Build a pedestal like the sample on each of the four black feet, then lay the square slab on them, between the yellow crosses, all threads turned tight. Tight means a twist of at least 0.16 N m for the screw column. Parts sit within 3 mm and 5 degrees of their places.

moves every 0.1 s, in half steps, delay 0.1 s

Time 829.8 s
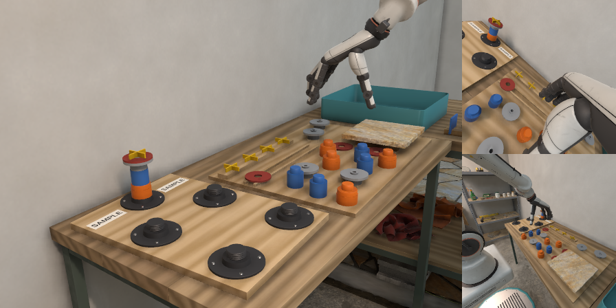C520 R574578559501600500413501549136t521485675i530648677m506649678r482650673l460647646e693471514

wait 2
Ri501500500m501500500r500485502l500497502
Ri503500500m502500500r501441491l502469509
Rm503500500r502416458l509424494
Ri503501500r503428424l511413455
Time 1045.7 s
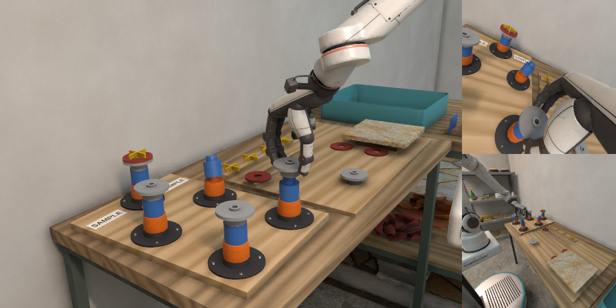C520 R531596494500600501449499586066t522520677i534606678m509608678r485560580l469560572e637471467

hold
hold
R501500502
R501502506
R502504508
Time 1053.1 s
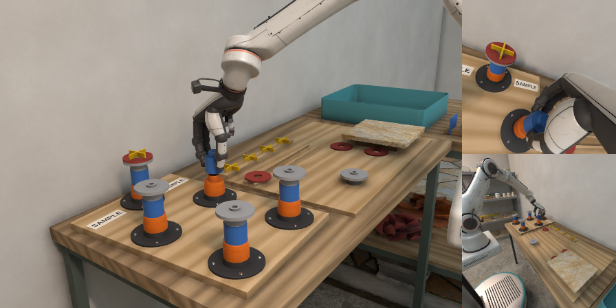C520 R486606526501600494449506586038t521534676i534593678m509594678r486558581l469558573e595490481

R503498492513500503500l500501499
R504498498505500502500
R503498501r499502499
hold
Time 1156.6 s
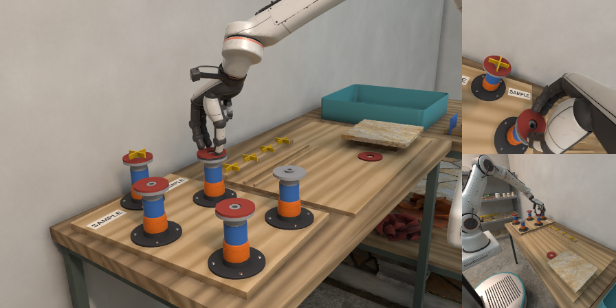C520 R485595526500600500449500586044t519534677i534596678m509602678r486560580l469560573e598487479

R503498501
hold
hold
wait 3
R503498501500502500500t504518496i499492498m499491498l501499500
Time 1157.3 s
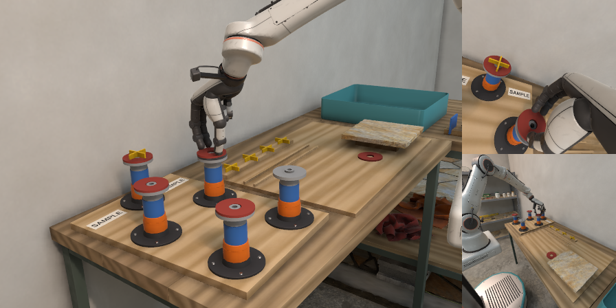C520 R485595526500600500449500586044t519534677i534596678m509602678r486560580l469560573e598487479

Rt503508498i499500499m499497499r500499502l501499502
R504496498t503495500i500509500m500505500r500497509l501498506
R504494498t502490500i500513500m500508500r500498507l501497507
R503488501t501487500i500513500m500508500r500498510
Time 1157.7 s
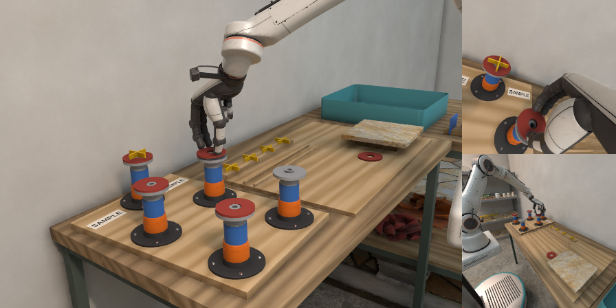C520 R486595526500600500450500586053t521531676i534604678m509606678r486558587l469557578e598487478

R503482501t500492500i500506500m500504500l500499502
R503472501r500499504l500500502
R503468501r500500502l500500502
R503476501l500500502
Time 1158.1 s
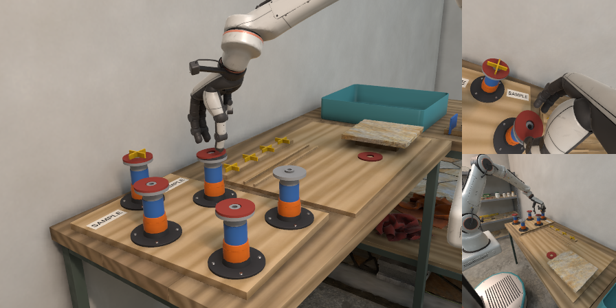C520 R485590526500600500450500586066t521523676i534610678m509610678r486557593l469556581e600486478

Rl500500502
Rt500501500l501500502
hold
Rl501499501
Rl500499501
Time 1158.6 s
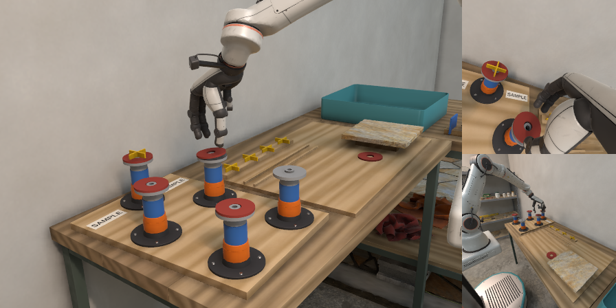C520 R486589526500600500450500586065t521523676i534610678m509610678r486557594l470555584e600486478

R504498503
hold
R504498503
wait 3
Rt500494500i500506500m500506500
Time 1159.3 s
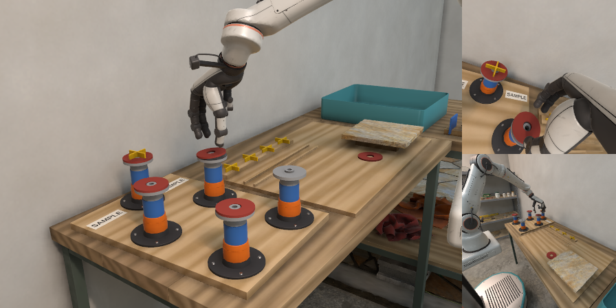C520 R486589527500600500450500586065t521523676i534610678m509610678r486557594l469555584e600486478

Rt500488500i500511500m500511500
Rt500489500
Ri500506500
hold
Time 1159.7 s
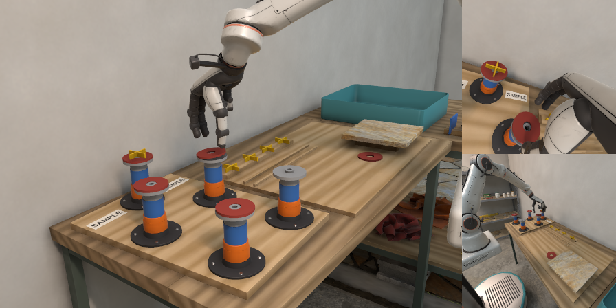C520 R486589527500600500450500586087t521512676i534621678m509621678r486557594l469555584e600486478

hold
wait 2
R504508500501474502500
R504516500501450502500
R506518499500446500500
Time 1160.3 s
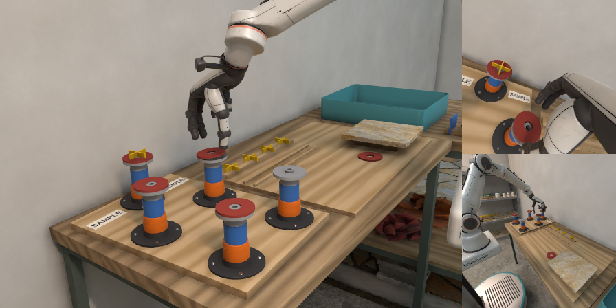C520 R486592526500600500434500576088t521512676i534621678m509621678r486557594l469555584e603485479

R506516499500448500500
R504516500501454502500
R504512503499462503500
R505512502499466503500
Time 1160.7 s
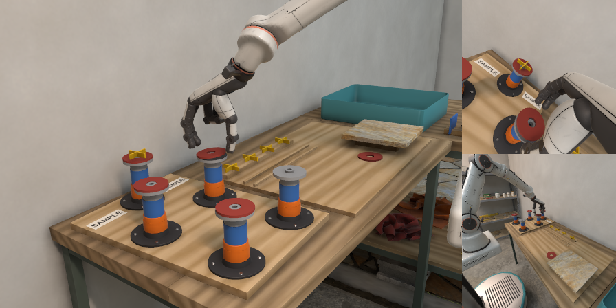C520 R486595526501600501412500548088t521512676i534621678m509621678r486557594l469555584e604484483

R505510502499468503500
R504510500498468501500
R503510501498468501500
R503512501498468501500
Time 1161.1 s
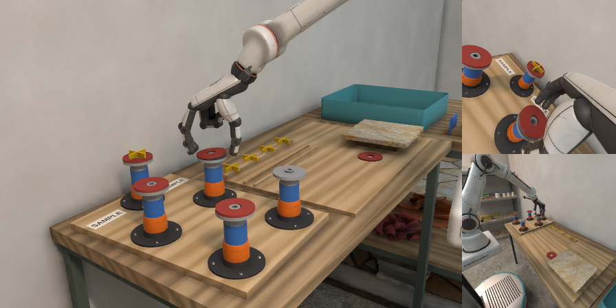C520 R487598526500600501403500525088t521512676i534621678m509621678r486557594l469555584e604485486

R503508501498474501500
R503502501499486503500
hold
hold
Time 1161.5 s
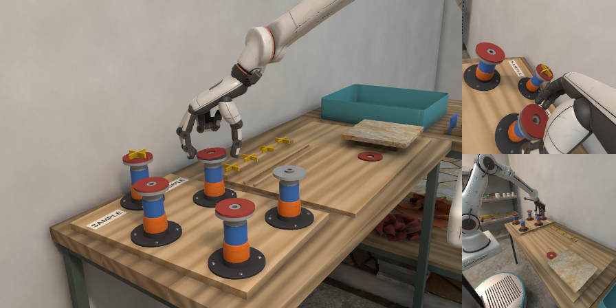C520 R487599526499600500401499513088t521512676i534621678m509621678r486557594l469555584e603486488

hold
Rt500507500i500496500m500496500
Ri500495500m500495500
Ri500495500m500495500
Rt500504500i500495500m500495500
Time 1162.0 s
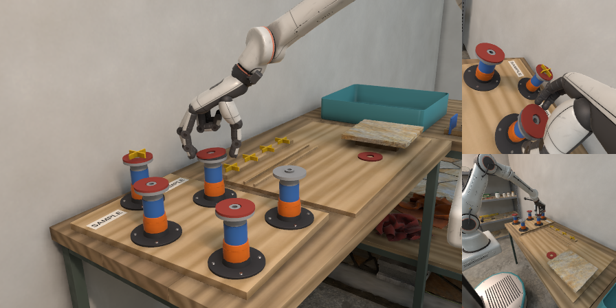C520 R487599526499600500401499513078t521518676i534617678m509617678r486557594l469555584e603486488

Ri500499500m500499500
Rt500500501i500499500m500499500
Rt500501500i500499500m500499500
Rt500504500i500497500m500497500r500501497l501501498
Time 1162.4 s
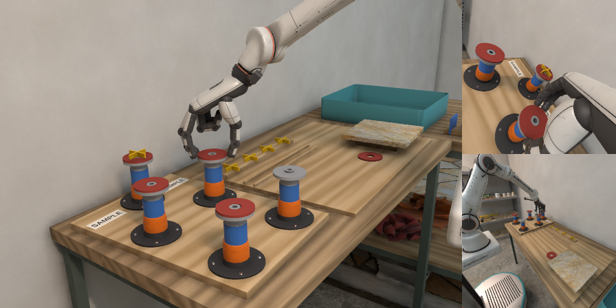C520 R487599526499600500401499513071t521521677i534614678m509613678r486557593l470555584e603486488

Rt500500499i500499500m500499500r500501500l501500500
Rt500499500i500499500r500500501
hold
Rl500500501
hold
Rt500496500i500505500m500505500
Rt500490500i500510500m500510500
R503498501500502500500t500490500i500510500m500510500
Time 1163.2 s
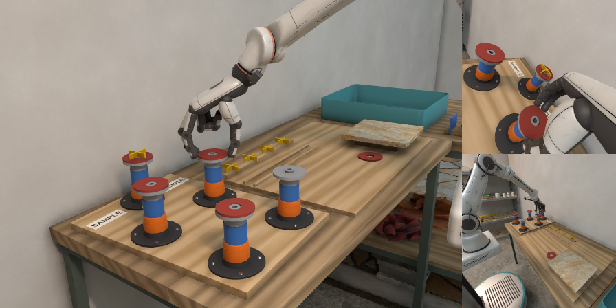C520 R487599526499600500401499513076t521518677i534615678m509616678r486557594l470555585e603486488

R503496501500500500500m500506500
R502494499
R502488499
R502480499
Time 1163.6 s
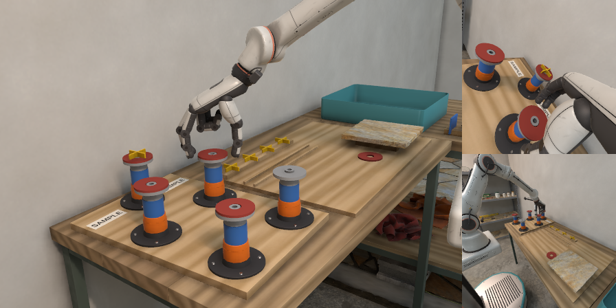C520 R487599526500600500401500513092t521510677i534623678m509624678r486557594l470555585e604486488

R503468501
R504468500
R503480501
hold
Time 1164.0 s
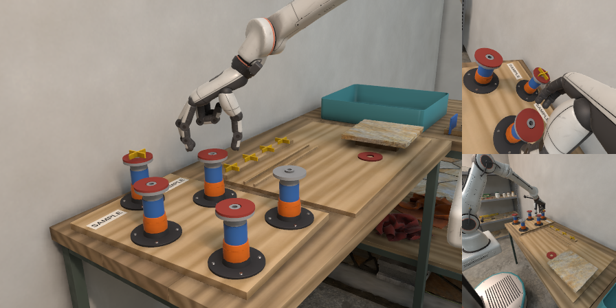C520 R487593526499600500401499513093t521510677i534623678m509624678r486557594l470555585e606485487

hold
hold
R517482507t500506500i500496500m500496500
R533468517499502498500t500511500i500490500m500490500
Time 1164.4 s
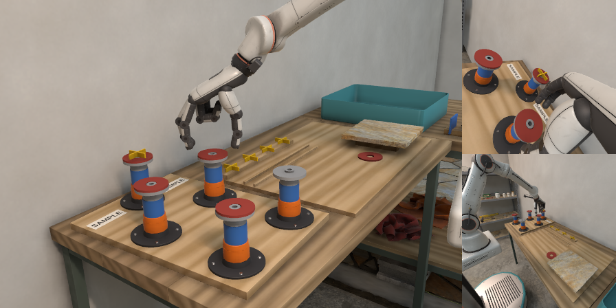C520 R487593526500600500401500513092t521510677i534623678m509624678r486557594l470555585e607484487

R558470532499506498500t500513500i500488500m500488500
R579486543499510498500t500511500i500488500m500488500
R592498551500512500500t500501500i500499500m500499500
R595504553500512500500t500503500i500499500m500498500r500501496l500501497
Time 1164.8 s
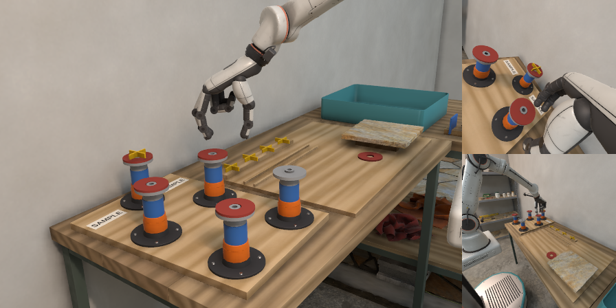C520 R500588533500600500402500519065t521523677i534610678m509610678r486557594l470555585e617479486

R596510555499512498500t500501500i500497500m500497500r499500500l501500500
R595514553501514497500t500504500r500500501l500500501
R595514551501514497500t500502500i500499500m500499500r500500502l500499501
R597514552501512497500t500506499i500498499m500498499r500501497l500500497
